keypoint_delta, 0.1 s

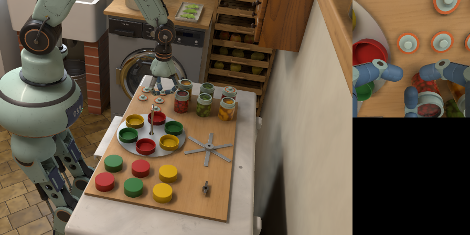R 6 790 1249, 1 100 0, 68 -1 74, 25, tips 0 -20 132, 18 10 133, -18 10 133. Base. Camera 885, 5 59 81, 100 -8 0

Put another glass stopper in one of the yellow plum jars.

R482533496498500506496500496t500500500i500500500m500500500 B500500500
